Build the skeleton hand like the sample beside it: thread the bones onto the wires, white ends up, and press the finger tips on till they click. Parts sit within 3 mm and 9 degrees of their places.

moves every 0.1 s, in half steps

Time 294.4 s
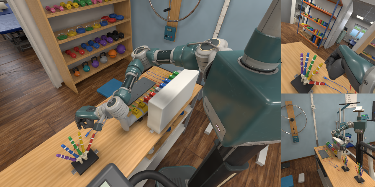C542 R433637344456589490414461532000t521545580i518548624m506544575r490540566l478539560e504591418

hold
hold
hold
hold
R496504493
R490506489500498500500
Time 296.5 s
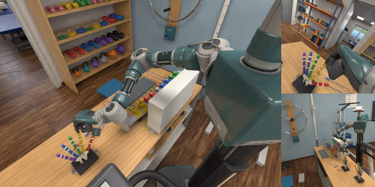C542 R431640342455589489414460532000t521545580i517550625m506544575r490540566l478539560e502593414

R501532496i501495498
R501538496
R501540494i501495498
hold
hold
Ri500499500
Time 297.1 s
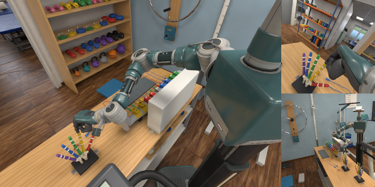C542 R430640342454588489414459532000t521545580i517548624m506544575r490540566l478539560e502593414

R503538495i500497499
R505528497i500496498
R504514499i501492497
R504500501
R506486499i501495498
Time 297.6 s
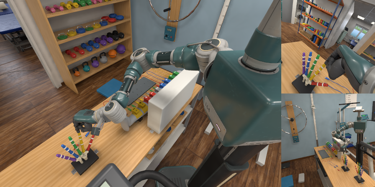C542 R430640342456589490414461532000t521545580i517547624m506544575r490540566l478539560e503593415

R503476495503494497500i501493497e496478507
R498468491505488497500i501496498
R488472483509480496500i499503502
R479480474512474495500i499506503
R475486469512472493500i499506503
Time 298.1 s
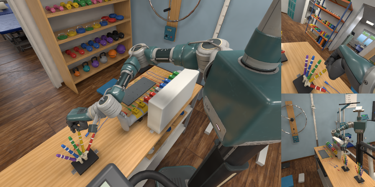C542 R427634338462592489408464515000t521545580i517546624m506544575r490540566l478539560e500587415

R475490469512472493500
R483498477510480494500
R491508487505488497500
R498508493502494499500
hold
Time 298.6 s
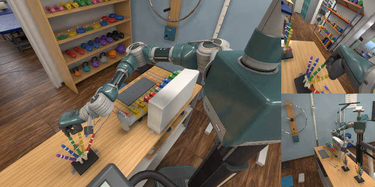C542 R424634334467594490406467500000t521544580i518547624m506544575r490540566l478539560e498584413

hold
R503508497
R503516497
R503520497
R502518499e499502498
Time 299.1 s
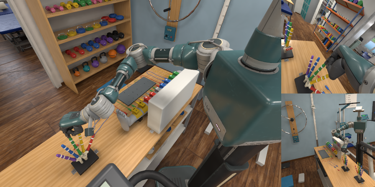C542 R424636334467594490406466500000t521544580i518547624m506544575r490540566l478539560e498585413

R504524499
R504530499i499502501
R502538500
R501544502
R503544503
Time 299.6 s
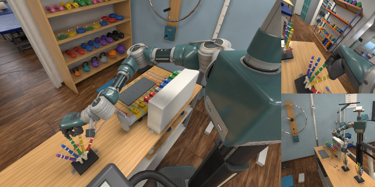C542 R423637333465593489407465500000t521545580i517549625m506544575r490540566l478539560e498586412

R505542503
R503530503
R503518503
R501502502
R502486500
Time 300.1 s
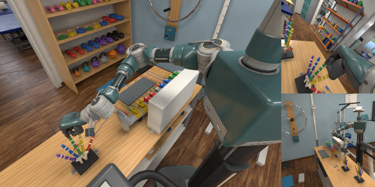C542 R424637334467594490406467500000t521545580i517548625m506544575r490540566l478539560e498585413

R496478493505498495500i500499500
R490478483508496494500i500499500
R479492468511496490500e470478464
R471510460513494489500e463484448
R474520465511494490500
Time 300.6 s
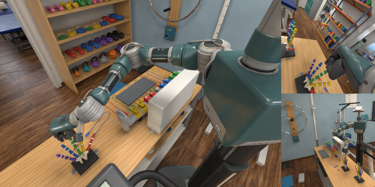C542 R418636327475597497404475493000t521545580i517547624m506544575r490540566l478539560e492581405

R486522480508496494500
R498512493
R502504499
hold
hold
hold
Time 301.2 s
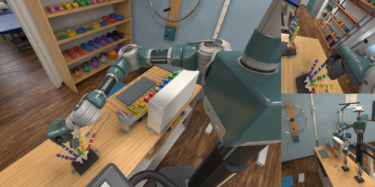C542 R417638326476597499403476492000t521545580i517547624m506544575r490540566l478539560e490582402

hold
R502506499
R504514499
R504520499
R504520499
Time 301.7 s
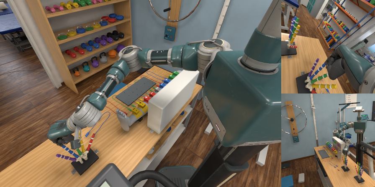C542 R417640326476597499403476492000t521545580i517547624m506544575r490540566l478539560e490583401

R504522501i500501500
R506530501500500498500
R505536503i500499500
R507540506i500498499
R507542506
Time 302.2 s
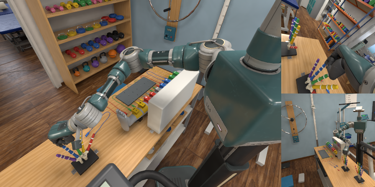C542 R417641326474597497404474492000t521545580i517548624m506544575r490540566l478539560e491584401

R507540506i500499500
R507528504
R505516503e498496500
R502500500e498488501
R500486498e496486499
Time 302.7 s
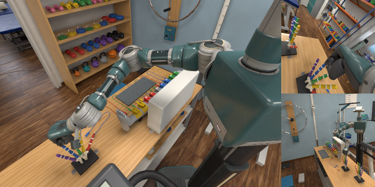C542 R417640326477597498403476492000t521545580i517547624m506544575r490540566l478539560e490583401

R498480491503500497500
R495480486505500497500
R489496479508500494500
R482514473513500491500i500501500
R477528468515500489500
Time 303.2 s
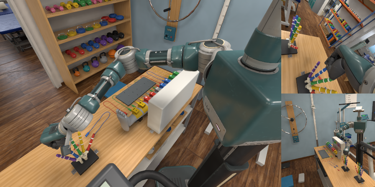C542 R413640322482598505402483490000t521544580i517547624m506544575r490540566l478539560e487581395

R476530470513500489500
R486528480510500492500
R498524491505500495500i500502501
R502514499
hold
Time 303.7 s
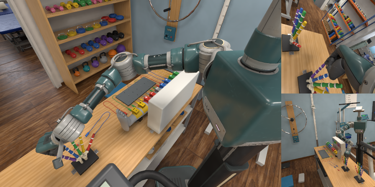C542 R410646319488599511401489490000t521544580i518548624m506544575r490540566l478539560e484583385

hold
hold
R504506499502500500500
R506514501
R508518502
R505518503
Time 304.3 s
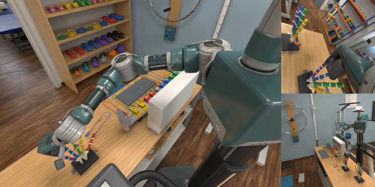C542 R411648319488599512401489489000t521544580i518548625m506544575r490540566l478539560e484584385

R507522504e502504500
R509528506i499500500
R510534509
R510540511
R510540511
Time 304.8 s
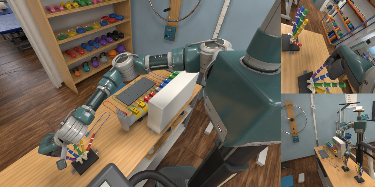C542 R411649319486598511401487489000t521545580i517548625m506544575r490540566l478539560e484584385

R510538511
R508528508i500499500
R505516505
R502500500
R500484498
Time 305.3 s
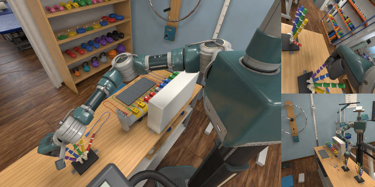C542 R410649319487599512401489489000t521545580i517547624m506544575r490540566l478539560e484583385

R499462496500502498500
R495444497498504500500
R496434509497508497500e494464509
R495434528493514494500e497462520
R495432546491520494500i500501500
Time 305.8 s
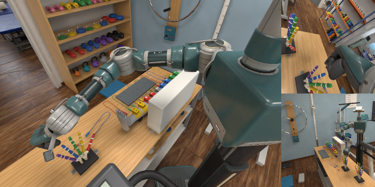C542 R409635322491599510400491496000t521545580i517547624m506544575r490540566l478539560e483576387

R497432557490524491500
R498432561488524491500
R499438555490522491500i500499500
R500454543493518494500i500498499
R500468527495512497500i500499500
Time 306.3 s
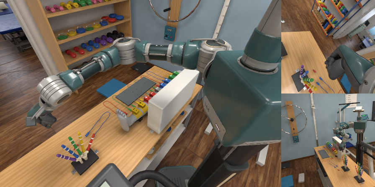C542 R408619336499600501401498516000t521545580i517547624m506544575r490540566l478539560e485570396

R502484511i500501500
R501494502i500501500
hold
Ri500502501
Ri500502501
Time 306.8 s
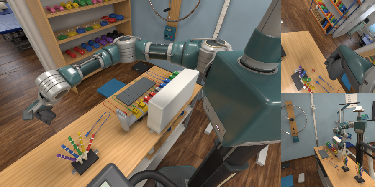C542 R408617338500600500402500519000t521544580i518546624m506544575r490540566l478539560e486569398

hold
hold
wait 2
Rt500500502i499503501
Rt499498518i498517504m500501510r500499505l500499501
Rt497481538i500538504m499510531r499502526l501497514
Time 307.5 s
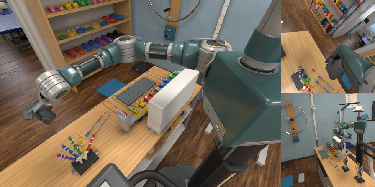C542 R408617338499600500402499519000t521544591i516558627m506544581r490539569l478538561e486569398

Rt495458541i501548500m498539547r498528551l498510538
Rt495448525i503535498m498559539r498556549l494543546
Rt497460506i502518497m499552519r499557529l493563529
Rt499481498i503511497r500537506l496552506
Rt500493498r500515499l500526495
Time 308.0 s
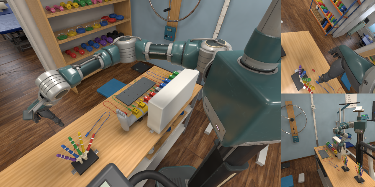C542 R408617338499600500402499519096t515490624i520603625m504605626r488598623l472597606e486569398

Rm500503499r499510498l501510495
Rl500505497
hold
hold
Rr500501500
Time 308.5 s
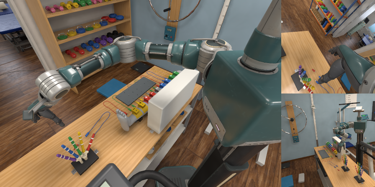C542 R408617338499600500402499519096t515488623i521606624m504607625r487606622l473601604e486569398

hold
hold
hold
hold
hold
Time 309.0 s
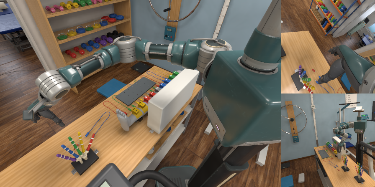C542 R408617338499600500402499519096t515488623i521606624m504607625r487607622l472602604e486569398

done
